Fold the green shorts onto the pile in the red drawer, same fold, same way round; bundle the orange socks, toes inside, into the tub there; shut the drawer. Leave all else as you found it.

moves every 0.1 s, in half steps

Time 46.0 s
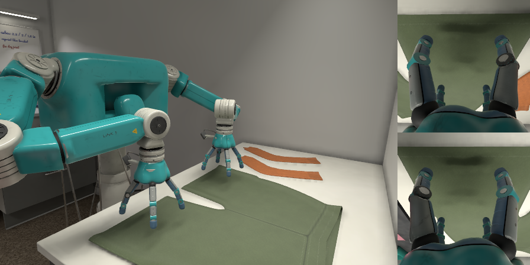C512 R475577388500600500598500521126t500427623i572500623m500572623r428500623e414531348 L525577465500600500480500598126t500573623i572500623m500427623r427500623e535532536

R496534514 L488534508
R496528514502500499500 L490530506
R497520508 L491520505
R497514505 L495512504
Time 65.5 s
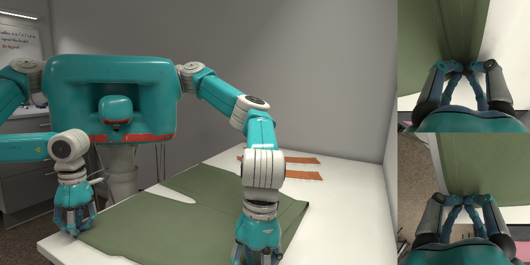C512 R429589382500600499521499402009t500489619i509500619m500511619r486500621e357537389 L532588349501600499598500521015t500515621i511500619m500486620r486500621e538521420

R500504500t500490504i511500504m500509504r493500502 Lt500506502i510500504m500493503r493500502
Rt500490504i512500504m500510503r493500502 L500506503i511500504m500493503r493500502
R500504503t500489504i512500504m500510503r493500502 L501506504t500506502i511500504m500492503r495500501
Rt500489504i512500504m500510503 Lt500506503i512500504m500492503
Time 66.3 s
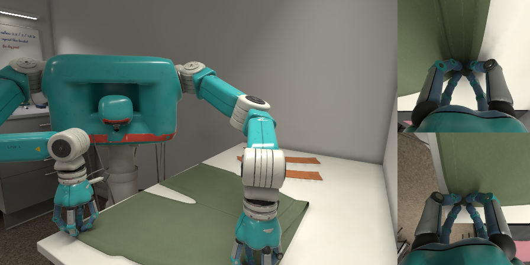C512 R429589382500600499521499402012t500487620i511500619m500512620r487500620e357537389 L532588349501600500598500521013t500514620i510500619m500488620r489500619e538521420

Rt500517490i475500483m500475483r525500483 Lt500485492i480500487m500522486r521500487
Ri479500485m500479485r522500485 Lt500486492r519500487
R501502502t500512493i482500487m500482488r520500488
R500504500t500510495i484500490m500485491r517500491 Lt500488493i484500490m500517489r517500489
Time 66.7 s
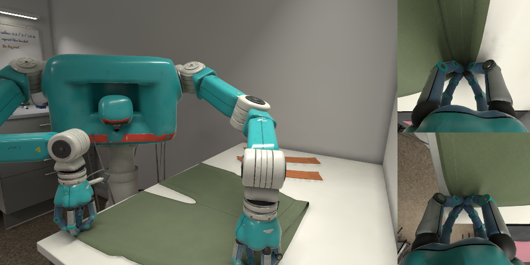C512 R429589382500600499521499402005t500490619i508500619m500509618r489500619e357537389 L532589349501600500598500521008t500512620i508500618m500491619r492500619e538521420

R498504501t500508496i486500492m500487493r515500492 L500504503t500489494i485500491m500516490r515500490
Rt500507497i488500493m500488494r514500493 Lt500490495i486500492m500515491r514500491
Rt500506497i489500494m500490495r512500494 L501506502i487500493m500514492r513500492
R498504501t500505498i492500496m500492496r510500496 Lt500491496i488500494m500513493
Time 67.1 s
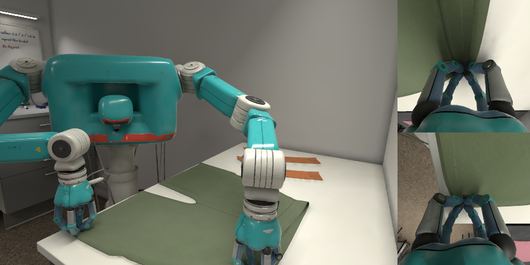C512 R429589382500600499521499402005t500490619i508500619m500508619r489500619e357537389 L532589349501600499598500521009t500513620i508500618m500490619r491500619e538521420

Rt500511494i483500489m500484490r518500489 Lt500484491i479500486m500522485r521500485
Rt500516490i477500483m500478484r525500483 L500504503t500481487i475500481m500526480r526500480
Rt500518488i474500479m500475480r528500479 Lt500480487i474500480m500527479r526500479
Rt500519487i473500478m500474479r529500478
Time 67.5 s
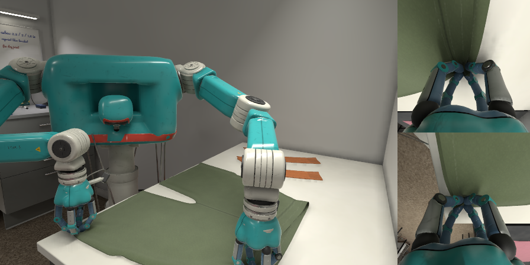C512 R429589382500600499521499402004t500490620i508500619m500508619r489500620e357537389 L532588349501600499598500521008t500512620i508500618m500491619r492500619e538521420

R498504501
Ri473500477
hold
hold
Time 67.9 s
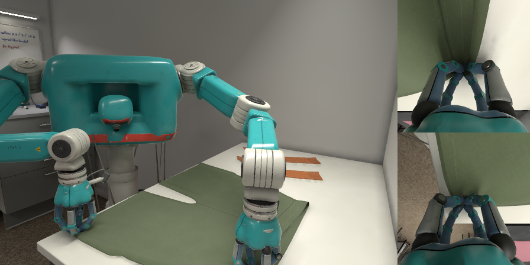C512 R429589382500600499521499402004t500490620i508500620m500508619r489500619e357537389 L532588349501600499598500521007t500512620i508500618m500491619r492500619e538521420

hold
hold
hold
hold
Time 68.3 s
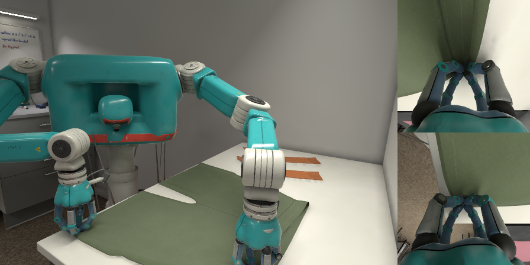C512 R429589382500600499521499402004t500490620i508500620m500508619r489500619e357537389 L532588349501600499598500521007t500512620i508500618m500491619r492500619e538521420

hold
hold
R500500503 L500502503
R500494503 L501496504
